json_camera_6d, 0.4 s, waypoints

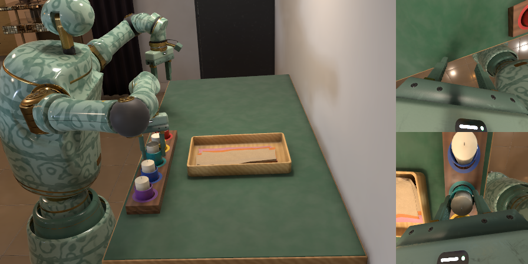R -137 67 1275, 10 96 24, -98 14 -15, 48. L -138 -203 1600, 7 90 43, -61 38 -70, 64. Base. Camera 1467, -8 -90 -44
{"right": {"position": [-0.137, 0.067, 1.275], "rotation": [0.177, 0.221, -0.959, -0.979, 0.143, -0.148], "gripper": 0.048}, "left": {"position": [-0.138, -0.203, 1.600], "rotation": [0.791, 0.213, -0.573, -0.608, 0.381, -0.697], "gripper": 0.064}, "base": [0.000, 0.000, 0.000]}

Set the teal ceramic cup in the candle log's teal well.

{"right": {"position": [-0.137, 0.069, 1.276], "rotation": [0.178, 0.221, -0.959, -0.978, 0.147, -0.148], "gripper": 0.043}, "left": {"position": [-0.138, -0.203, 1.600], "rotation": [0.791, 0.213, -0.573, -0.608, 0.381, -0.697], "gripper": 0.064}, "base": [0.000, 0.000, 0.000]}
